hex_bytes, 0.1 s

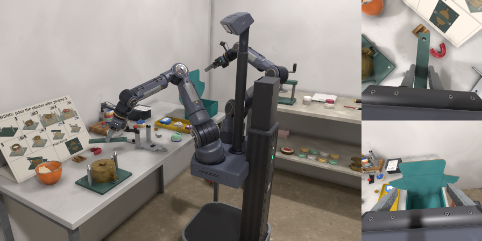R 187 343 1836, -70 57 42, 52 0 85, 110. L -354 574 1289, -49 87 -5, -11 -1 99, 28. Base. Camera 677, 0 35 94, 100 1 0

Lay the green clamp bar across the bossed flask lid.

8008008008008008000008417267C687080273DE87800800800
